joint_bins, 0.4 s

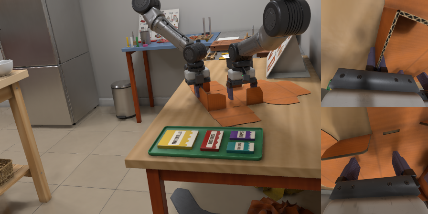R joints -8 24 -79 94 -4 -70 5, 42 -65 29, 0 0 -100, -97 24 0, 84. L joints -41 13 -52 90 -30 -57 -38, -90 53 33, 1 0 -100, 97 -24 1, 3. Torso joints 640. Base. Camera -660 -1096 469, 30 89 -35, 92 -36 -12

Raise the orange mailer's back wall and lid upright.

130 157 130 151 136 133 127 227 128 128 128 128 128 128 128 1 128 128 128 128
